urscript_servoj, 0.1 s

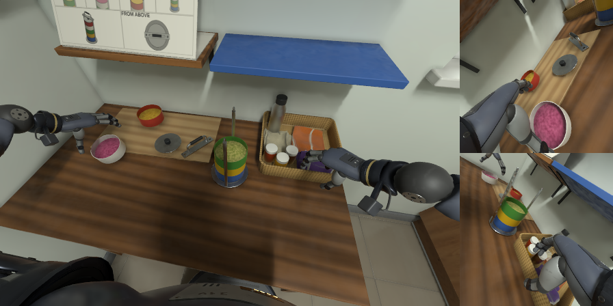R joints 60 80 -76 135 57 -33 24, 427 -196 148, 18 17 -97, 72 65 24, 59, tips 15 10 125, 24 84 126, 7 84 126, -10 40 66, -21 39 60. L joints -3 76 2 84 103 -51 -48, 502 539 110, 14 1 -99, -87 49 -12, 96, tips 15 27 114, 21 -121 115, 4 -121 116, -13 -122 112, -28 -118 92. Torso joints 693. Base. Head 8 52. Camera 125 11 597, 61 9 -79, 14 -99 0
servoj([1.0404, 1.4045, -1.3316, 2.3579, 0.9889, -0.5771, 0.4168]) # right
rq_move(98) # right
set_thumb([0.015, 0.010, 0.125]) # right
set_index([0.024, 0.084, 0.126]) # right
set_middle([0.007, 0.084, 0.126]) # right
set_ring([-0.010, 0.040, 0.066]) # right
set_little([-0.021, 0.039, 0.060]) # right
servoj([-0.0529, 1.3197, 0.0382, 1.4602, 1.7945, -0.8921, -0.8310]) # left
rq_move(0) # left
set_thumb([0.015, 0.027, 0.114]) # left
set_index([0.021, -0.121, 0.115]) # left
set_middle([0.004, -0.121, 0.116]) # left
set_ring([-0.013, -0.122, 0.112]) # left
set_little([-0.028, -0.118, 0.092]) # left
set_torso([0.693])
set_base([0.000, 0.000, 0.0000])
set_head([0.1403, 0.9079])

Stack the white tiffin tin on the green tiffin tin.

servoj([1.0405, 1.4038, -1.3316, 2.3571, 0.9891, -0.5774, 0.4164]) # right
set_ring([-0.010, 0.040, 0.067]) # right
set_little([-0.021, 0.040, 0.059]) # right
servoj([-0.0982, 1.3059, 0.0805, 1.4509, 1.8114, -0.8832, -0.8792]) # left
set_little([-0.028, -0.117, 0.091]) # left
set_base([0.000, 0.000, -0.0001])
set_head([0.1423, 0.9080])
